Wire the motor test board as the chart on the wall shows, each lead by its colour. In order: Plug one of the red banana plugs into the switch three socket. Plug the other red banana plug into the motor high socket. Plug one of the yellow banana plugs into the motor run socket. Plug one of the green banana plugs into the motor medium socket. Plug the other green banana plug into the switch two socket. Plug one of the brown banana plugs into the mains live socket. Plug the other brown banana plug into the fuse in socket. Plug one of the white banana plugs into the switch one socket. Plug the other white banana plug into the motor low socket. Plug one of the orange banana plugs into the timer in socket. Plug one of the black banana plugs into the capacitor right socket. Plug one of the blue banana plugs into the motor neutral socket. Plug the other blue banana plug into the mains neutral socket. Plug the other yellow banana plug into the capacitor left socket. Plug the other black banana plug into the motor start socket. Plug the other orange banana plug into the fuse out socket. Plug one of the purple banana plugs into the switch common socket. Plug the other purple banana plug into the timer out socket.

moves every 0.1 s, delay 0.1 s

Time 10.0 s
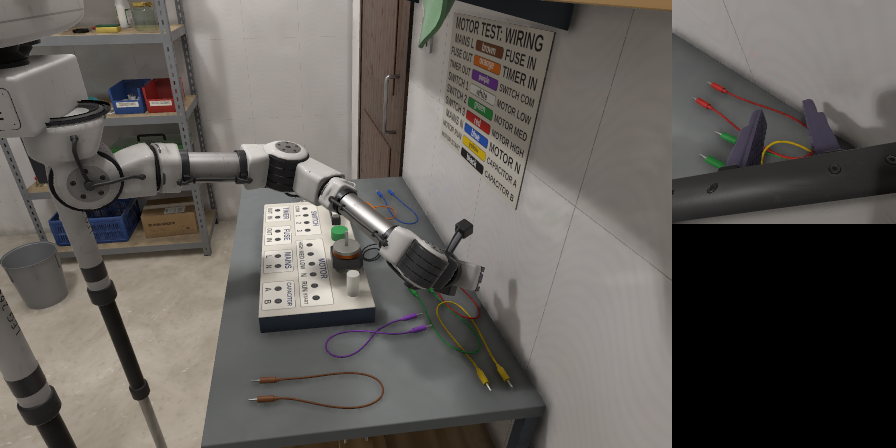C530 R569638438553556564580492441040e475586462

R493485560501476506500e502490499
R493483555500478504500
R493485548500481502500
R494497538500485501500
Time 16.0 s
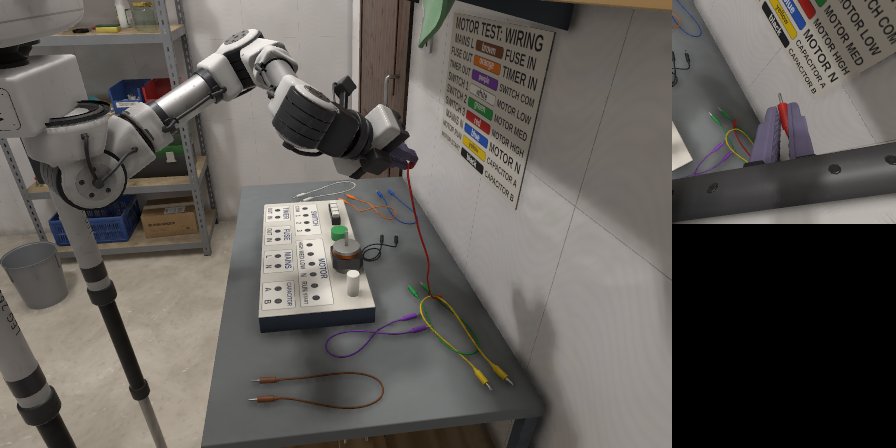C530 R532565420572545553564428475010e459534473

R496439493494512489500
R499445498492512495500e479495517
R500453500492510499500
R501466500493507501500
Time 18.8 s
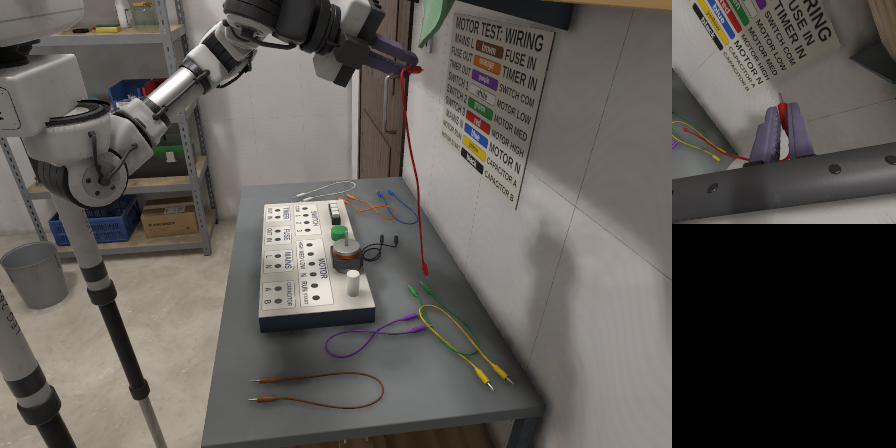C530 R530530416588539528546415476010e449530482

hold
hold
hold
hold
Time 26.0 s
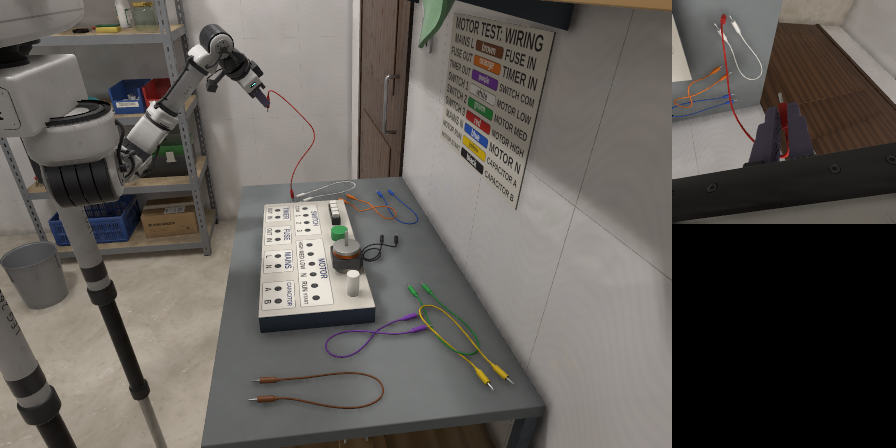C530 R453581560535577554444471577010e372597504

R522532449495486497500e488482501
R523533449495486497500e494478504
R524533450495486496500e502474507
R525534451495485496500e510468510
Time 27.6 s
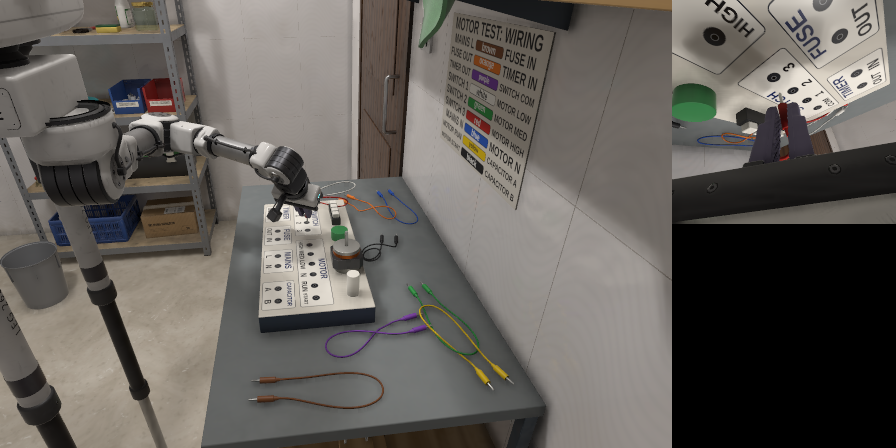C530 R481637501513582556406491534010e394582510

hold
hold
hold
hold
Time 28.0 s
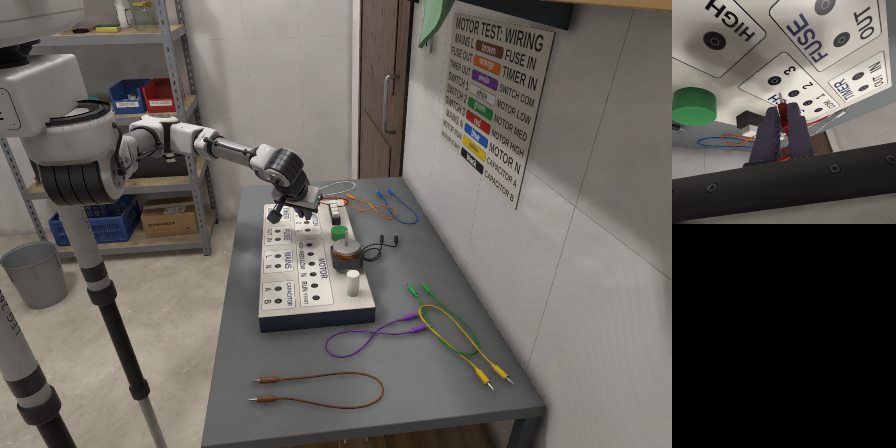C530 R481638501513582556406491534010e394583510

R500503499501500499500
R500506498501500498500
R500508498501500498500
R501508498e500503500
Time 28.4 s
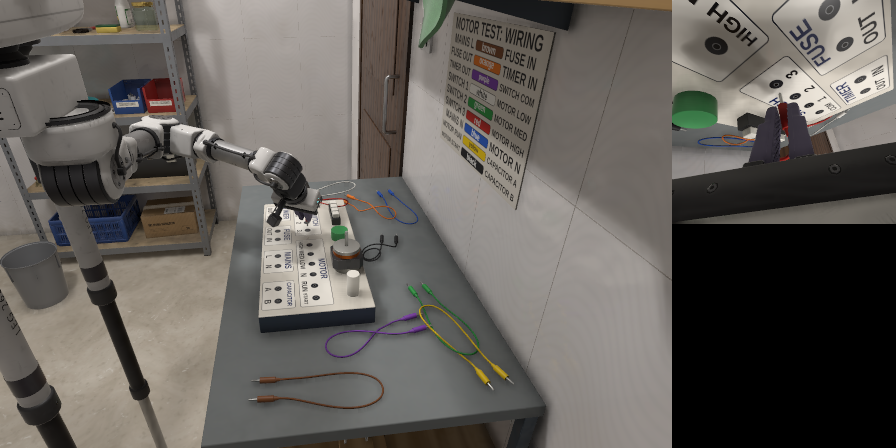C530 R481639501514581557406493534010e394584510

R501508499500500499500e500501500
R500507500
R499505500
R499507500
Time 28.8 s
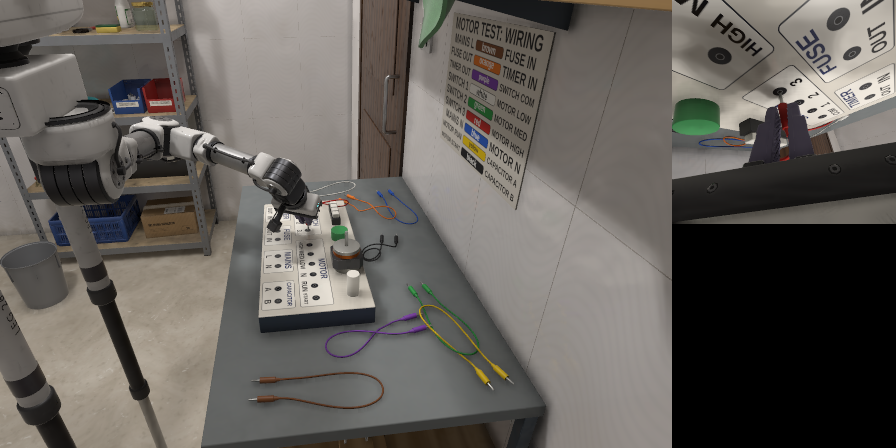C530 R481642500516580558406494534010e394584510

hold
hold
R500505500
R500502500
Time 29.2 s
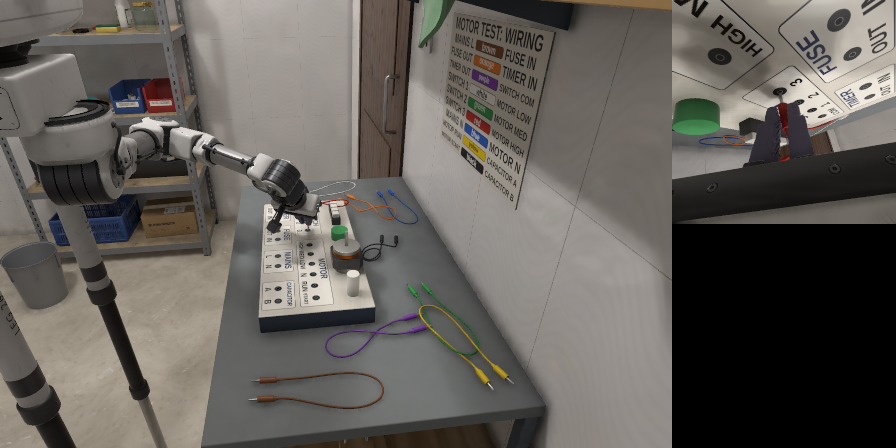C530 R481642500516580558406494534010e394585510

R500499500
R499497500
R499496501
R500498500
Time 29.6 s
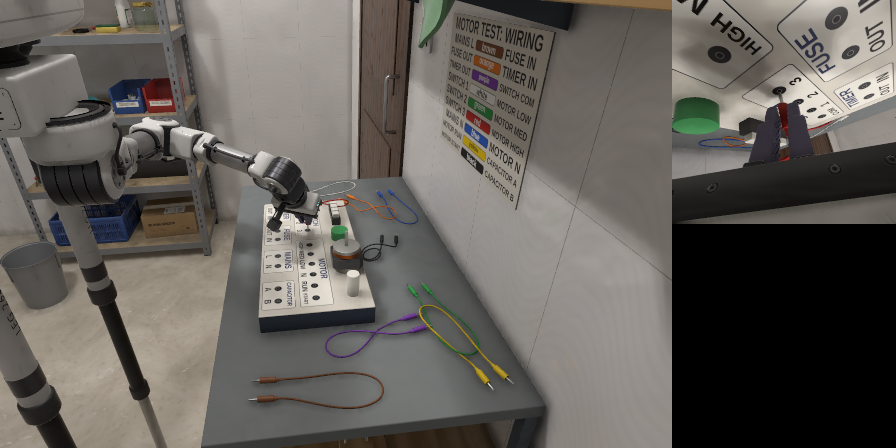C530 R481641500515581557406494534010e394585510

hold
hold
R500500498501500500500
R499501497502500499500
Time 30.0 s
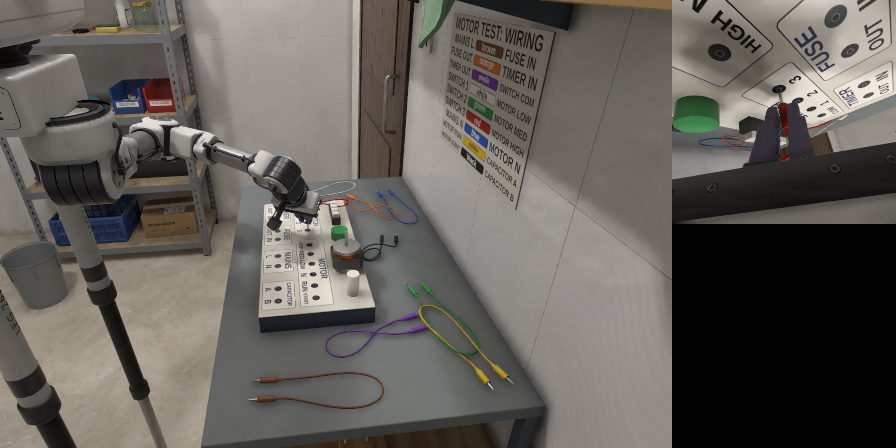C530 R481641500515581557406494534010e394584510

R499503498
R500505500
R500506500
R500505500
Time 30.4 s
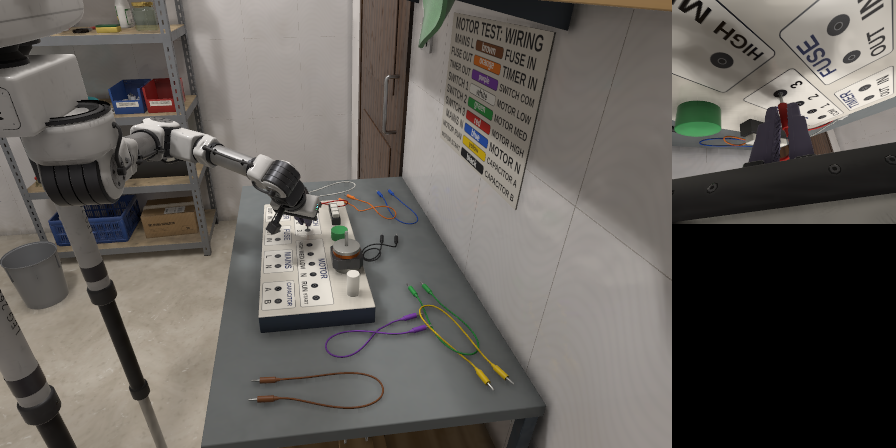C530 R481642499516580558406494534010e394585510

hold
hold
R500506500
R500511500
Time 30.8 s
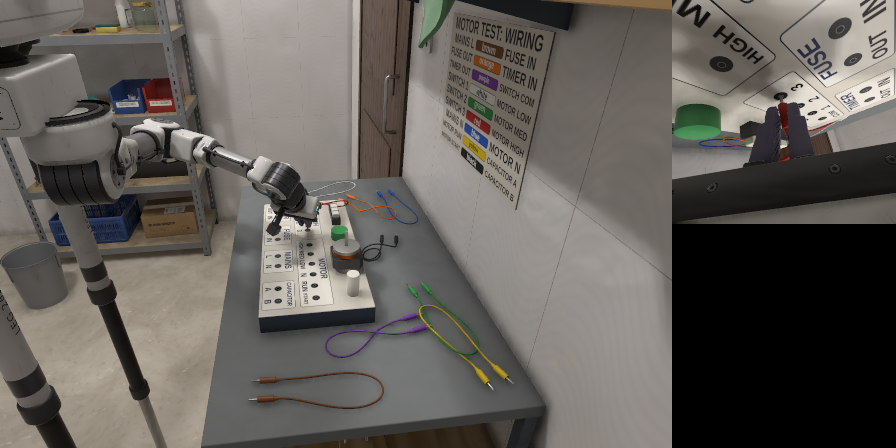C530 R481643499516579559406494534010e394586510

R500514500e502503499
R500514500
R500513500
hold
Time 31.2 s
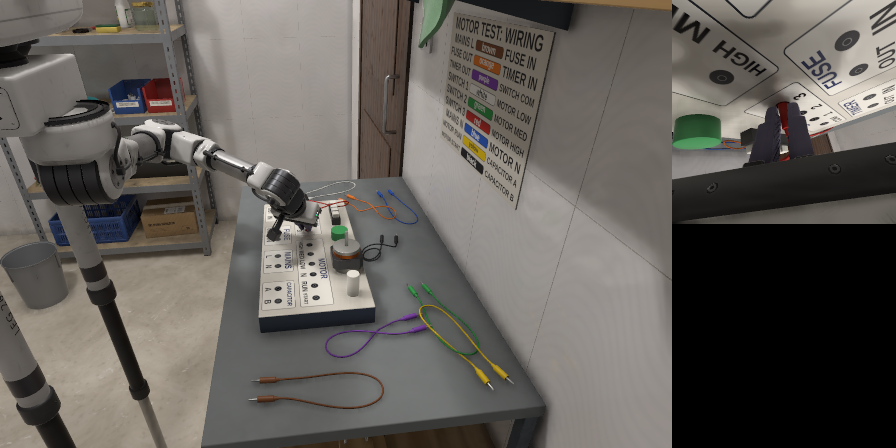C530 R481646499516578560406494533010e394586510

hold
R500506500
R500502500
R500500500
R500499500
hold
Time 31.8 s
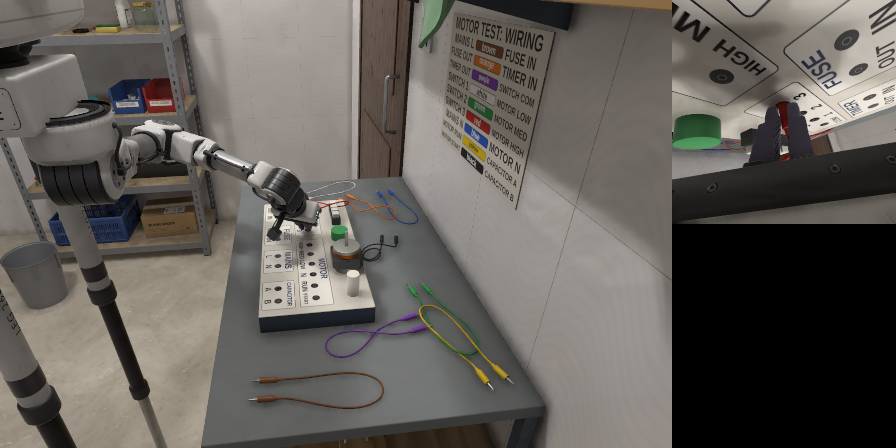C530 R481646499516579559406494534010e394587510

hold
R500499500500500500510
hold
hold
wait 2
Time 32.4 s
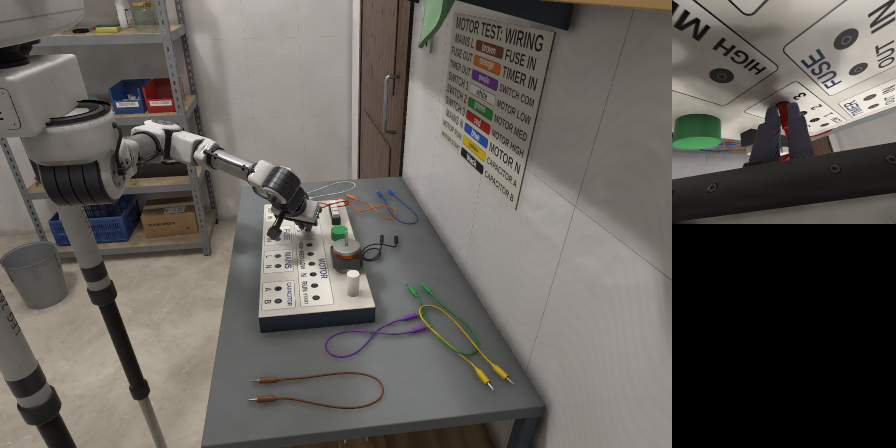C530 R481645499516580558406494534014e394587510

R500500499
R500498498
R499494495
R497487490
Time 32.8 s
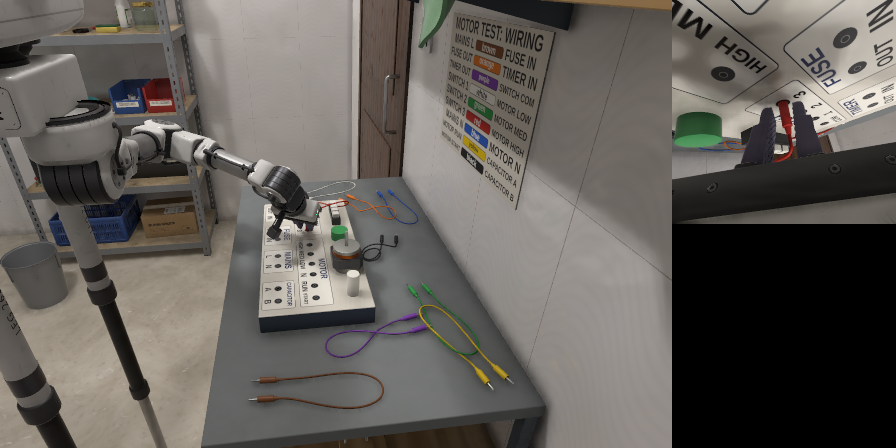C530 R481645499516580558406494534020e394586510

R496479484
R495471479e511477503
R494464474e516455505
R493463476501503503500
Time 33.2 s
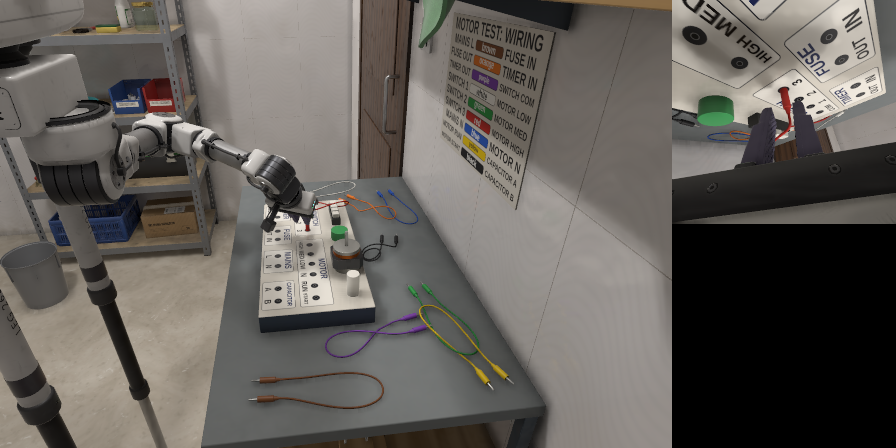C530 R479634492516580558406494534020e396582510

R493467484502506507500e513435499
R493474497502510511520e505431495
R493479511503515516500e493449494
R494486524503520520500e485469494
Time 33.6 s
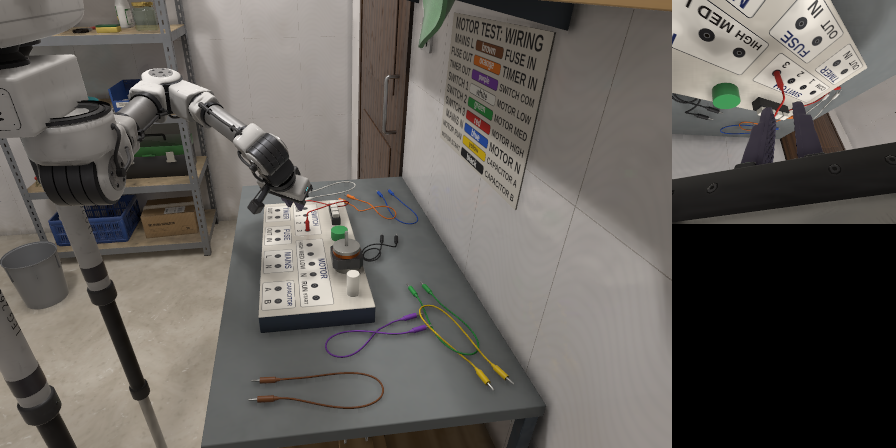C530 R476621487513580559412482544020e401557510

R494492535503522523500e482474494
R494497541503523524500e482478494
R494499544503524524500e484481494
R494499547503524524500e485493497
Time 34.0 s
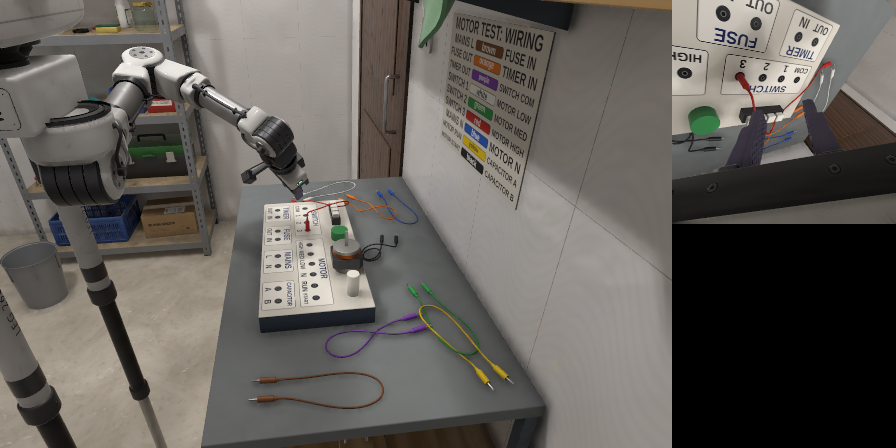C530 R473619502506580560442454567040e394546507

R493500548502524525500e486502500
R494501547501524525500e490502500
R494501547500524525500e492505501
R494500547500524525500e496503500
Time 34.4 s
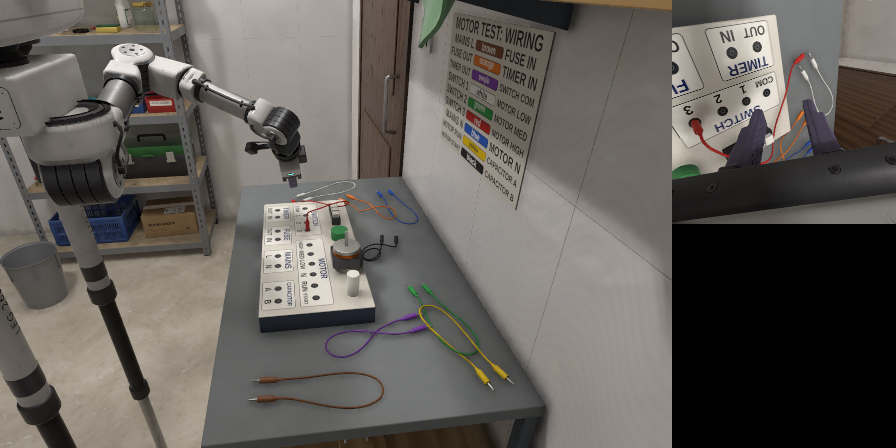C530 R471619523498580560488440579040e389544507

R495501547499524524500e500497499
R496503545499524524500e506492498
R496507541498524525500
R497513535497524525500
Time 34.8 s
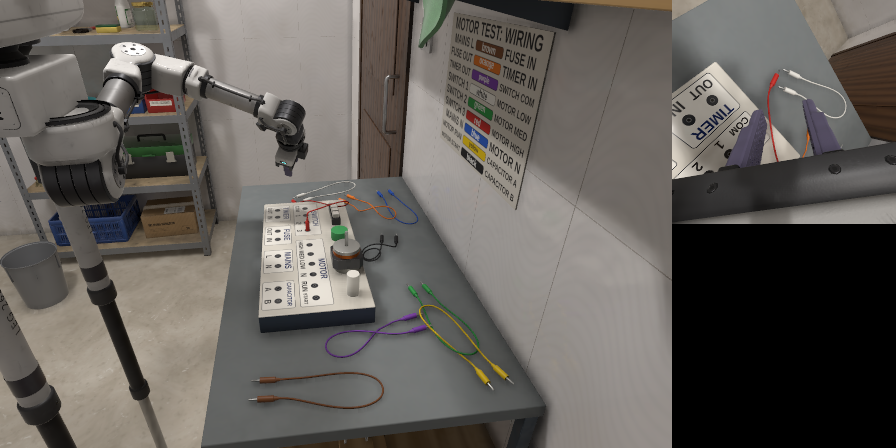C530 R469620542491579561537446576040e389543507

R498521530497524525500
R499528524496523524500
R500534519496523524500e522513504
R500534515496522523500e523512503
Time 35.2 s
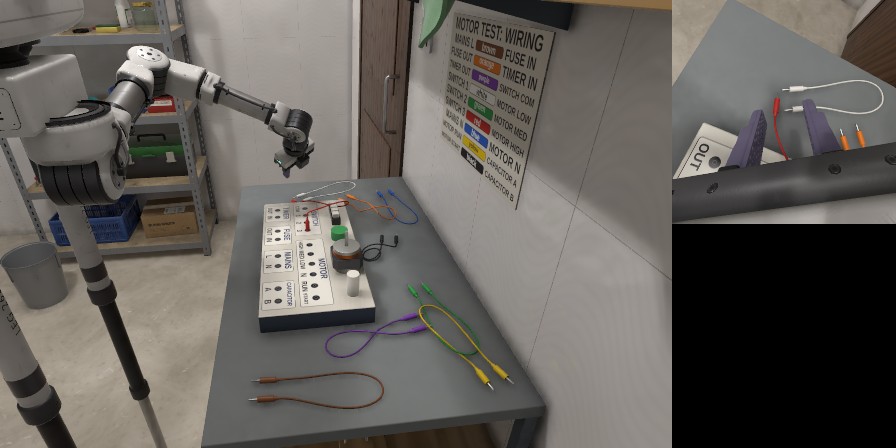C530 R468630555483578561576471558040e395546507

R500531512496519520500
R500523509496514515500
R501516506497509510500
R501508503499505505500
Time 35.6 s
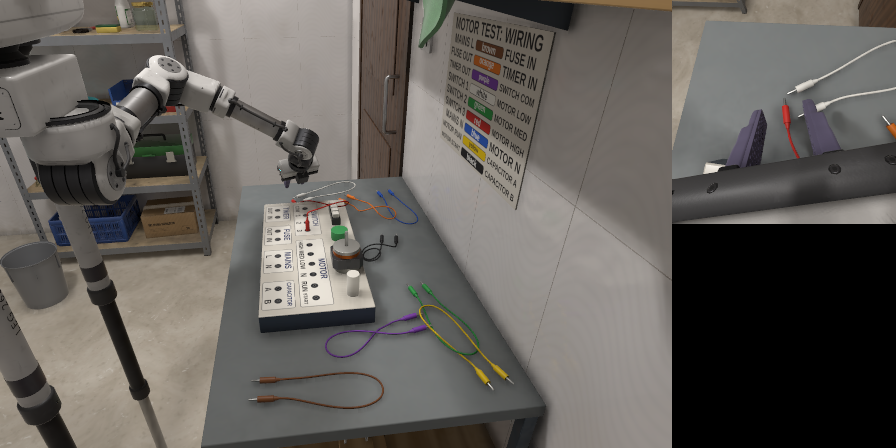C530 R468642560478576561593497538040e404551509

R500503501500502502500
hold
R500500500
hold
R499504501500500500484
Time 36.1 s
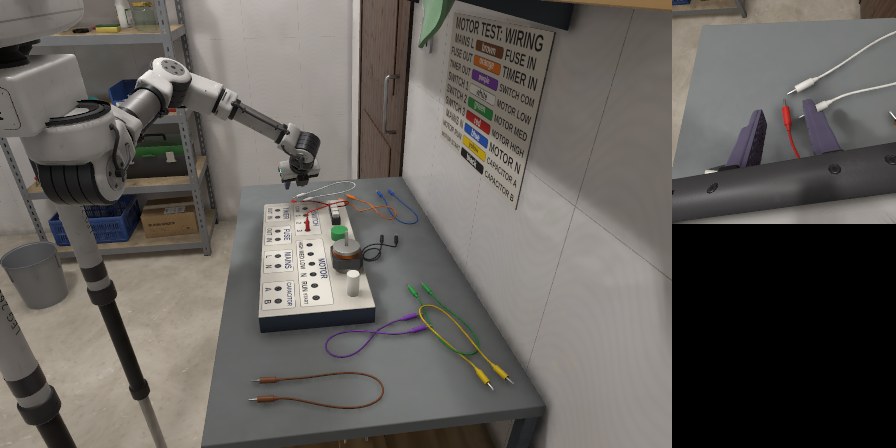C530 R468643560477575561594500535040e405552509

R498510503
R497518504499500500500
R495525505
R495526505
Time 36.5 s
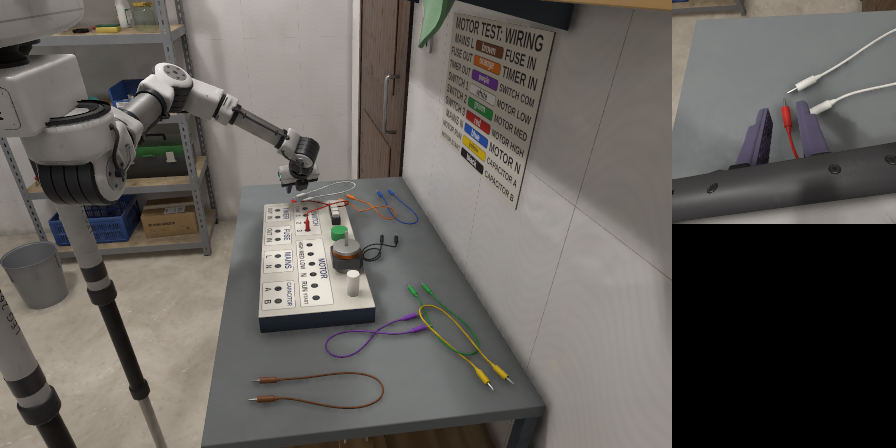C530 R467648561477576561594500535024e405555509

R498522503e503512501
R500516501e505506500
R500510500e502504500
R501505499
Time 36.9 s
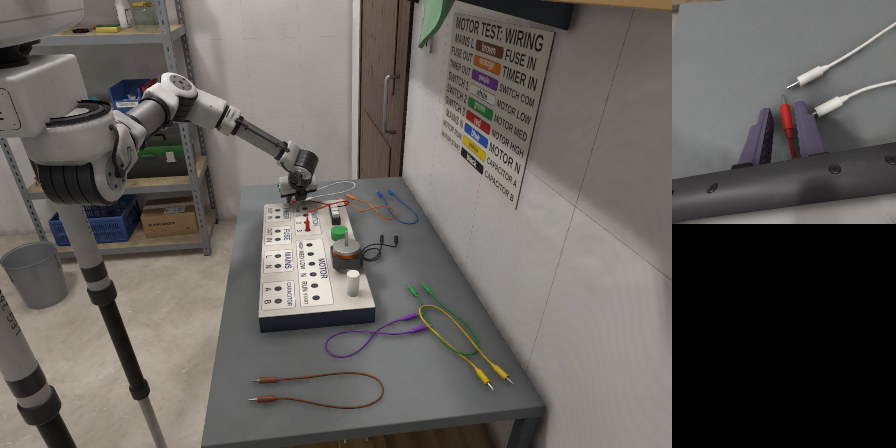C530 R466657562477576561594500535024e407561510

hold
hold
R500500500500500500476
hold
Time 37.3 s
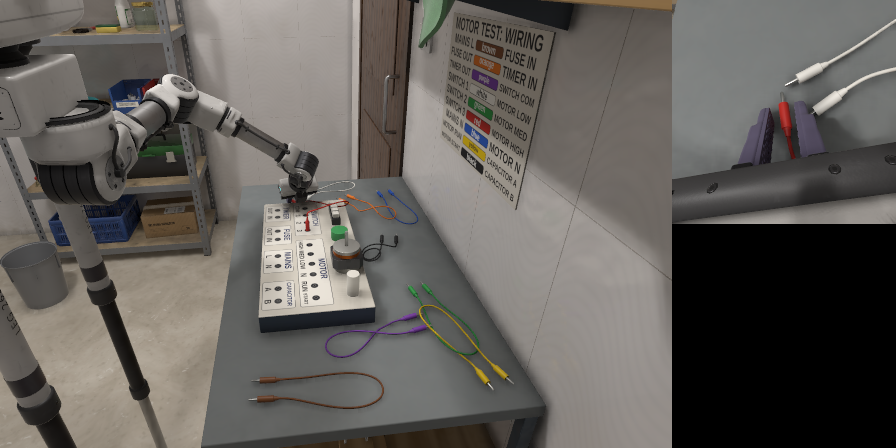C530 R466658562477576561594500535024e407562510

hold
hold
hold
hold
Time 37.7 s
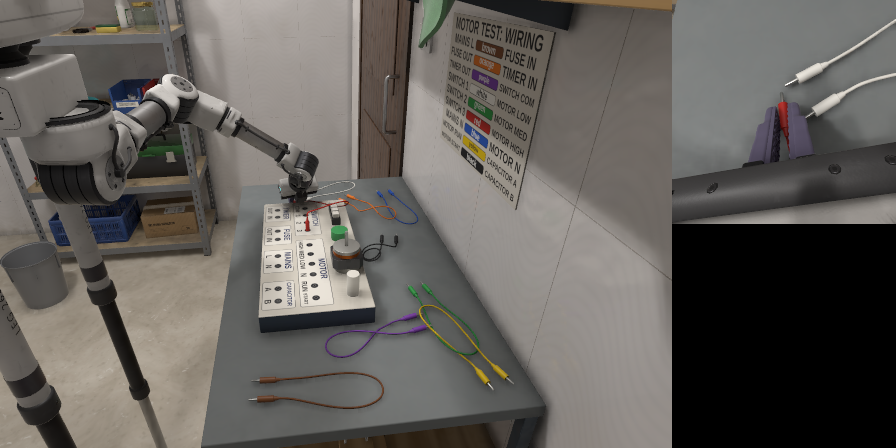C530 R466658562477576561594500535010e407562510

hold
hold
R500496500500500499500
R500491499500499499500
R500483498501496496500
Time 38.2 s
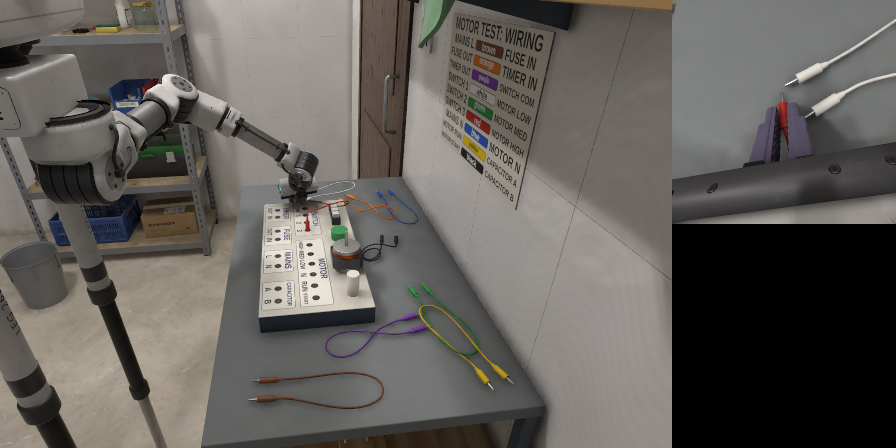C530 R466657562477576561594500535010e407561510

R500476495502492492500
R500468493504486487500
R500463490505481482500
R501460489505478479500e482480497
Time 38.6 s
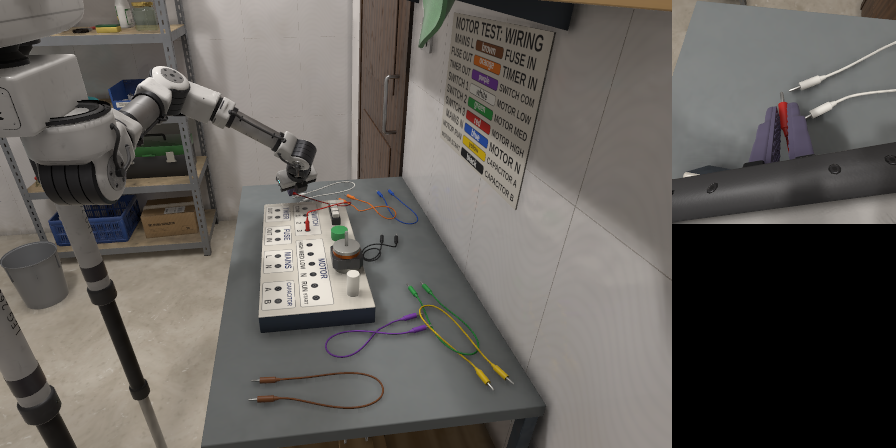C530 R466648560479577561588488546010e402556510

R501460487505476477500e482481496
R502460486505475476500e482484496
R502463484505475476500
R503469479505474477500
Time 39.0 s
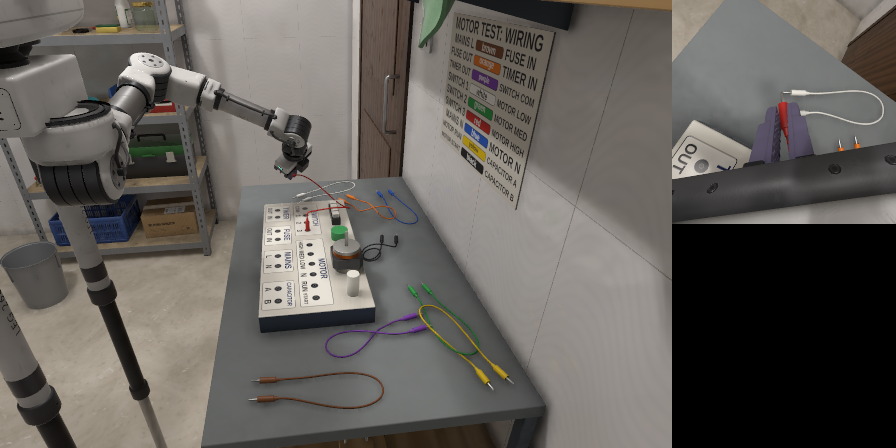C530 R467630555484578560558458569010e394549508

R505477473504474477500
R507485467503474476500e493499499
R508490463503474476500
R509494460503474476500
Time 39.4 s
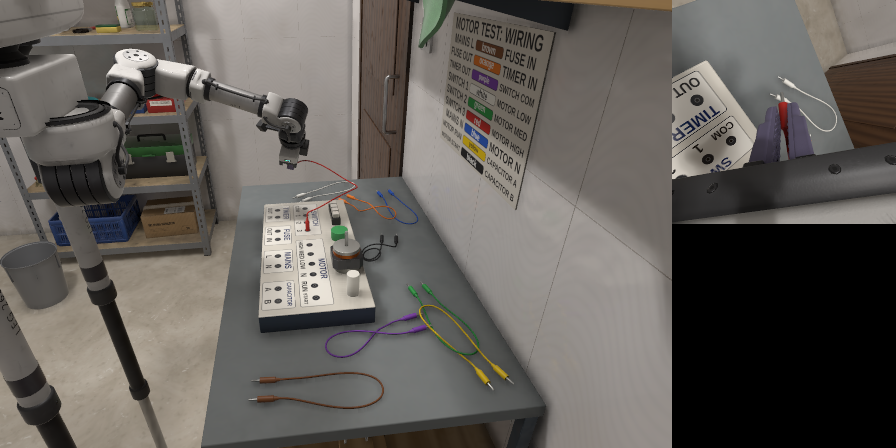C530 R469620544489579560511441580010e389547507

R510496458502474476500
R510497458502474476500
R511498458501474476500e509515504
R511500458501474477500e514515504
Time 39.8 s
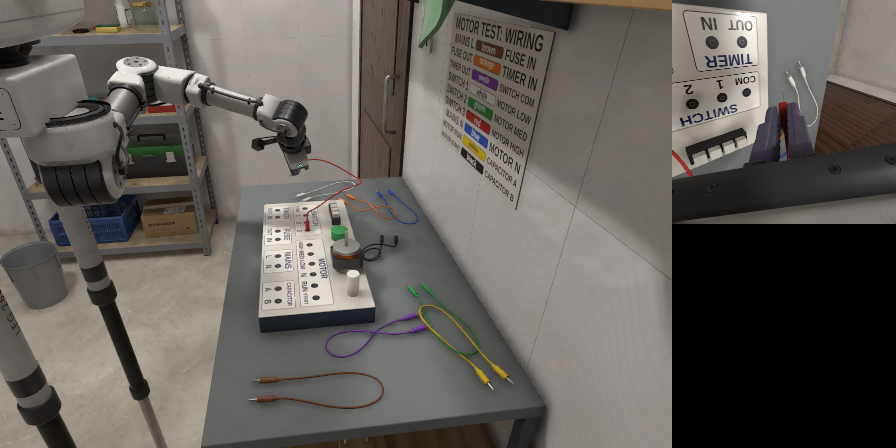C530 R473617526494580560460443572010e389552509

R511502457500473477500e519506502
R511503457500473476500e522499500
R511504457499474476500e523491498
R511505458499475477500e526489497
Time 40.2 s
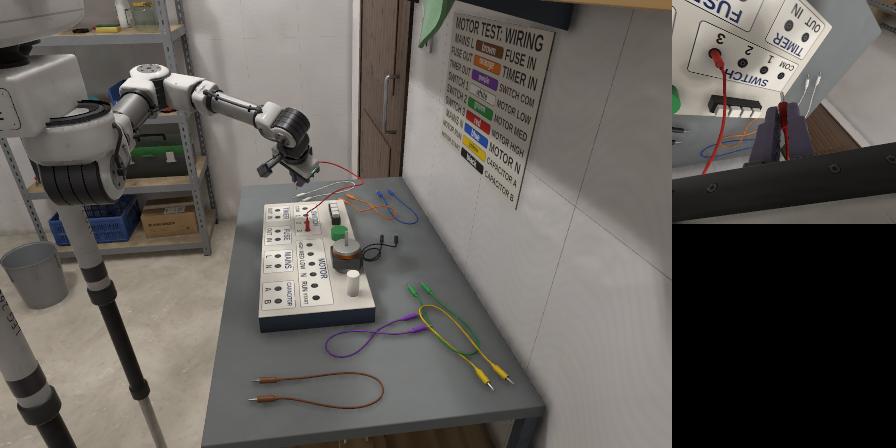C530 R477617508499580559420464547010e397555510

R511507459498476478500e529492496
R510514463498479482500e529499497
R509523469498484486500e531501495
R507530477499491492500e525508498
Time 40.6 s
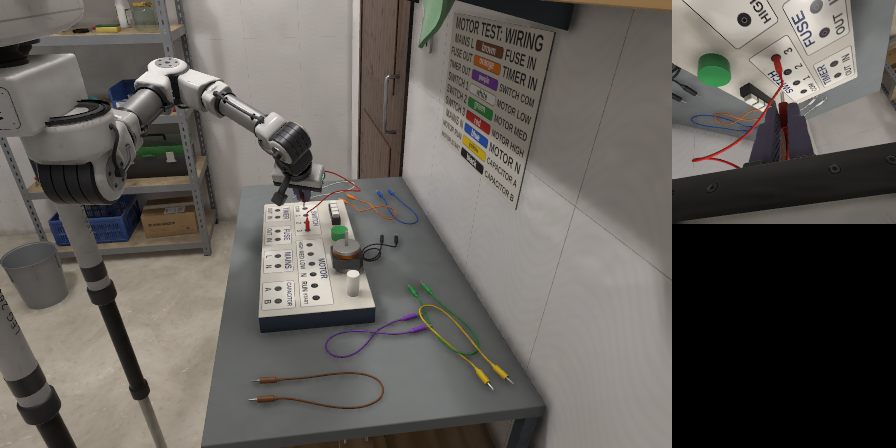C530 R481621490504581559402493516010e409552508

R504533485500496496500e522516498
R502530490e515519500
R501524494e510515500
R501515498e505509500
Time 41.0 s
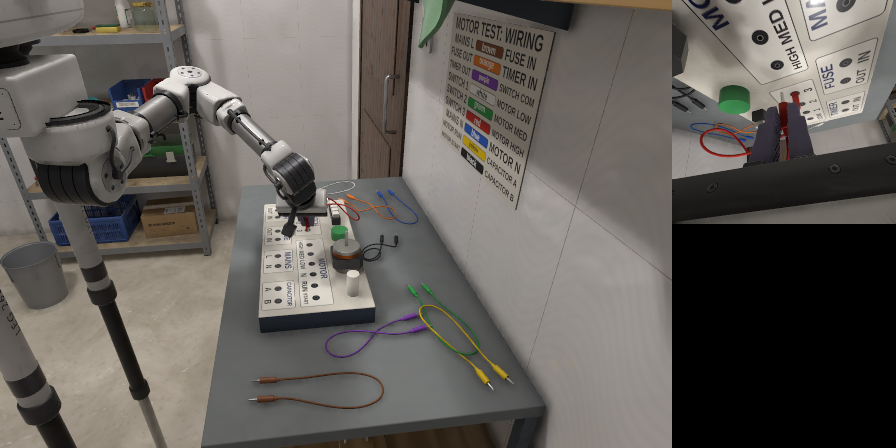C530 R483634483505581559400501507010e419557507

R500508500
R500503500
hold
hold
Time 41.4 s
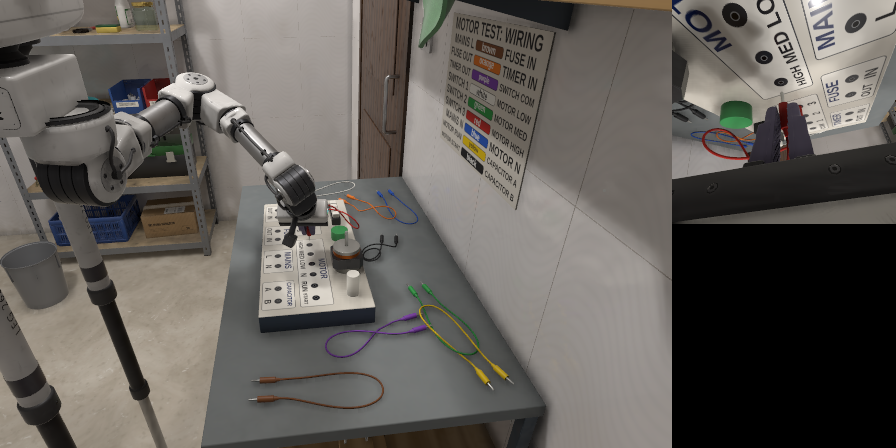C530 R483638482505581559400501507010e420560507

hold
hold
R499503501
R499506501499499499500
R500507501
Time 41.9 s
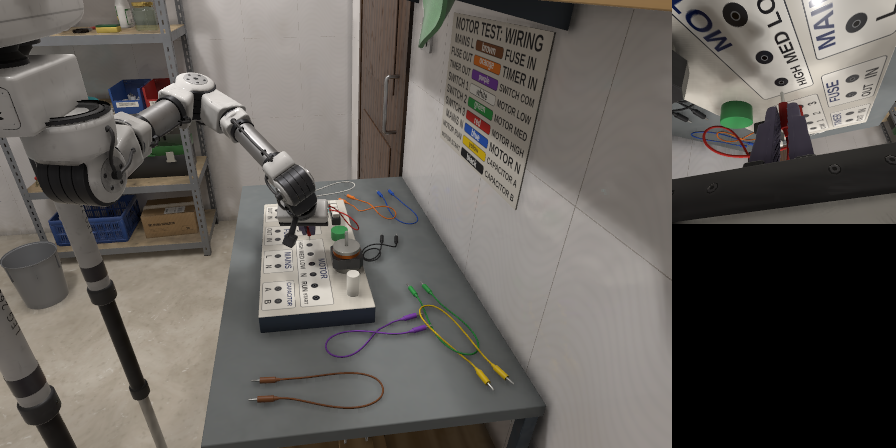C530 R483639482505581558400501508010e420560507

R500507501
R500507501
R499506500
R500505500
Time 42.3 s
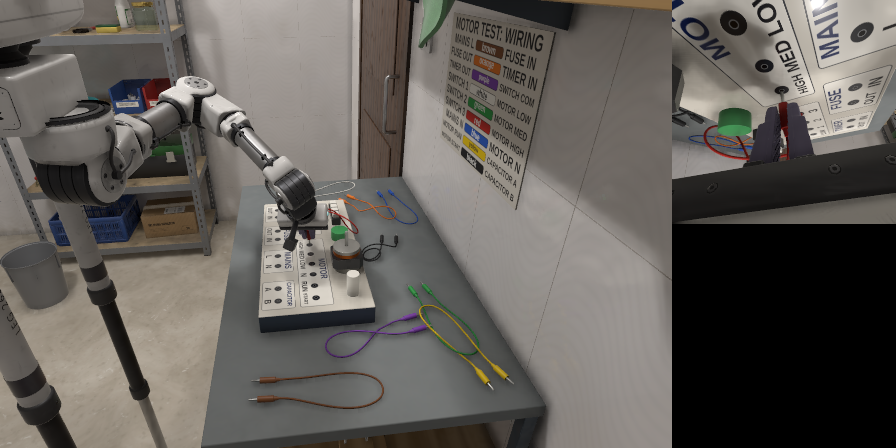C530 R483642483505581558400502507010e420562507

R500505500
hold
hold
R500502501
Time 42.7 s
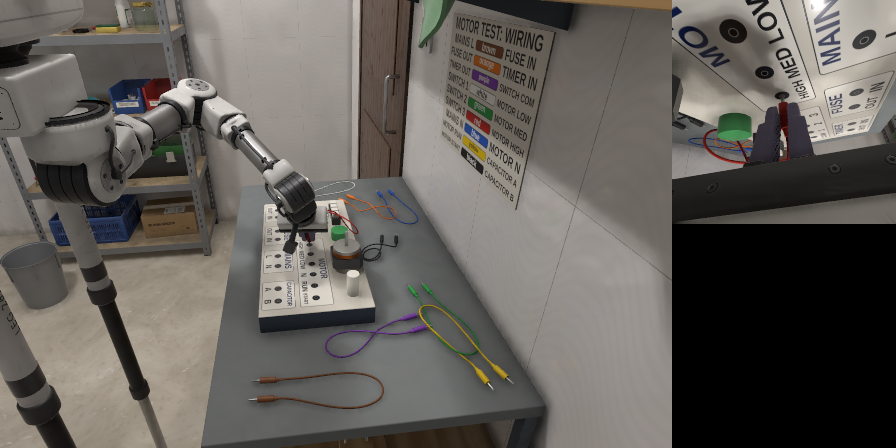C530 R483643482505581558400502507010e420563507

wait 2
R500506501
R500511501
R500514501e504504499
R500514501
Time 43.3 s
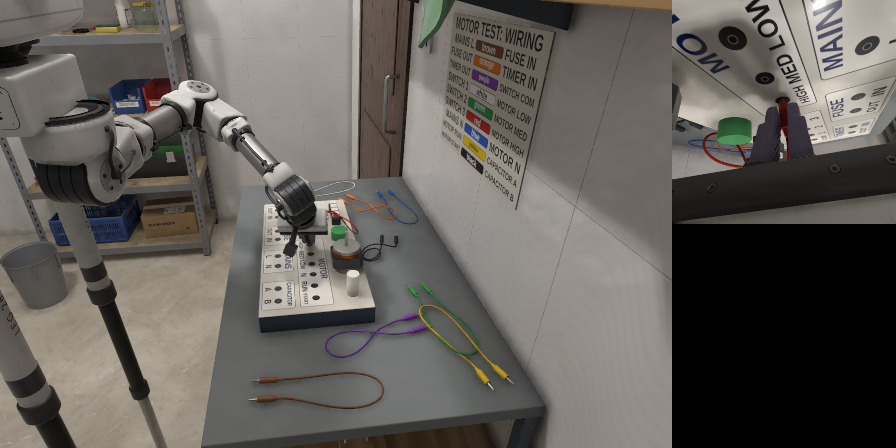C530 R483645482505581558400502507010e420564507

R500512501
hold
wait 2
R500506501
R500502501
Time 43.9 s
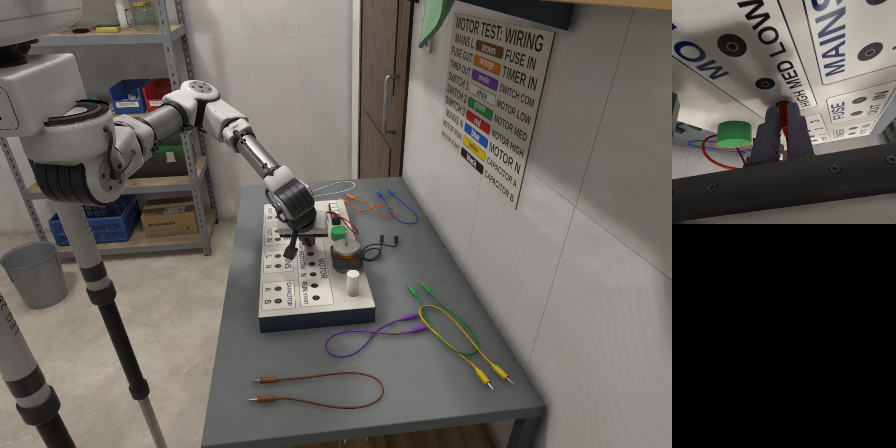C530 R483646482505580559400502507010e422564507

R500500501
R500499501
hold
hold
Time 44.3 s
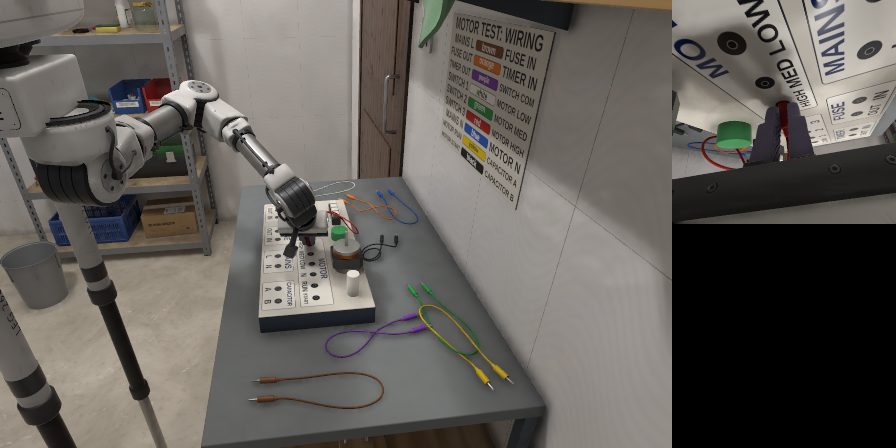C530 R483646482505582558400501507010e420564507

hold
R500499501500500500510
hold
hold
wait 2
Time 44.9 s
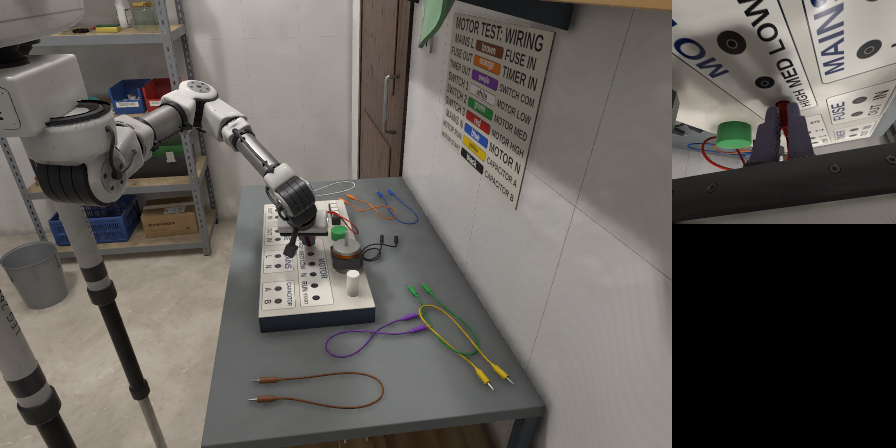C530 R483646483505582557400501507010e420564507

hold
R500497497
R500493494
R499485489
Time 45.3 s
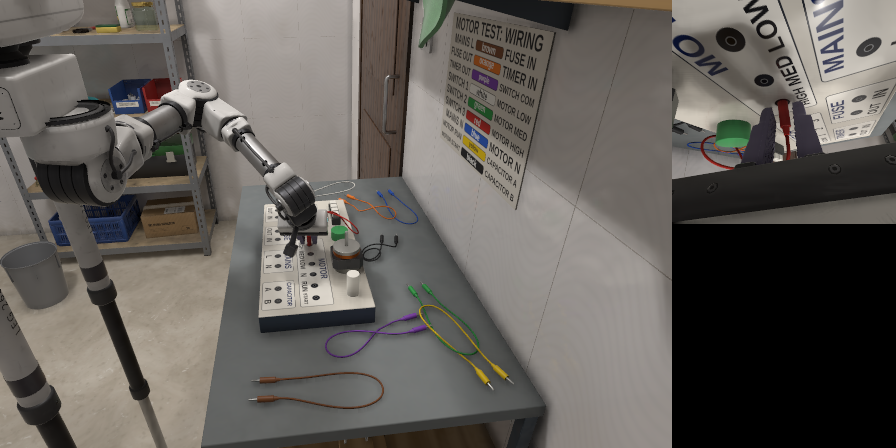C530 R483645482505582557400501507020e420564507

R498476482
R498467476e512481494
R498461473e516463489
R498460474e514462488
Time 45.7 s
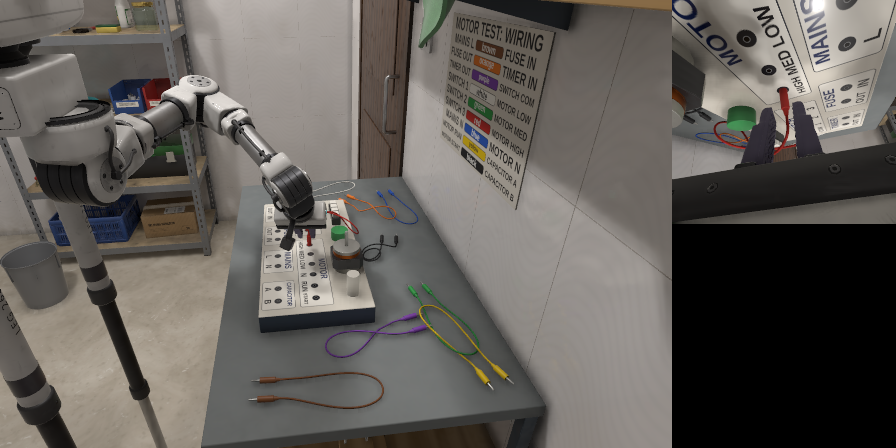C530 R482635475505582557400502507020e423559506

R498462477e509474491
R499469484e505484494
R499479492e502489496
R500488497
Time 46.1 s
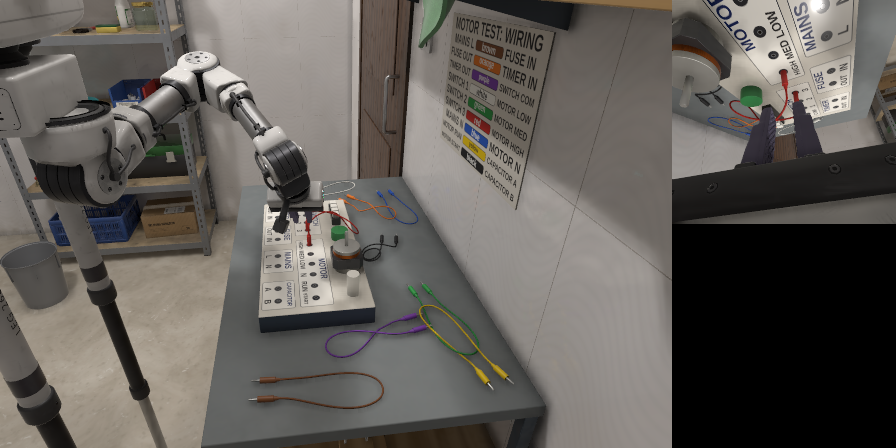C530 R482620466505582558400502507020e427547502

hold
R500499500
hold
hold
B500497500
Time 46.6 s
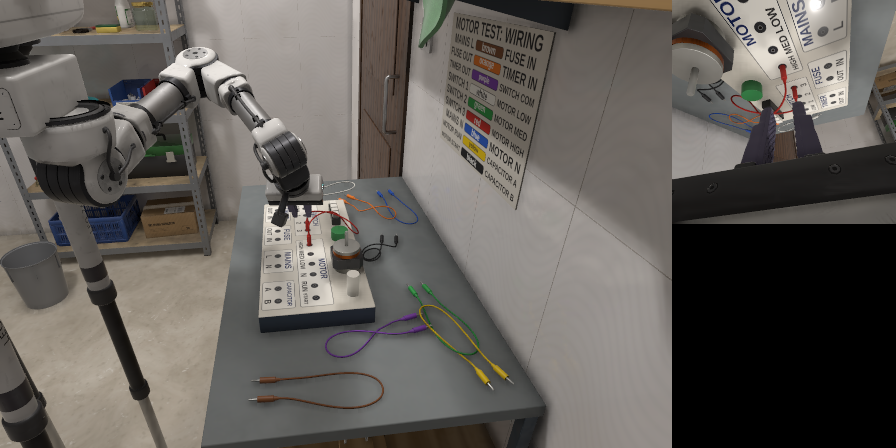C530 R482616465505582558400501507020e427545502

B498492500
B495484500
B493476500
B491469500
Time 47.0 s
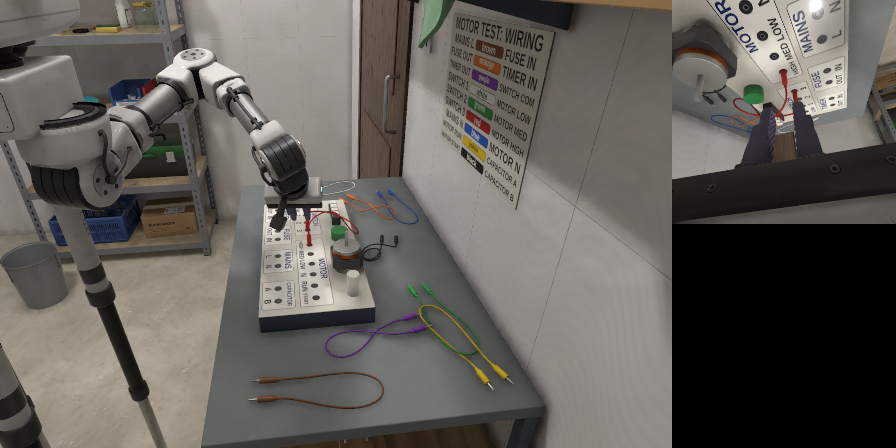C530 R481617461505582557400501507020e426545498

B490465500
B489463500
B489462500
B490464501
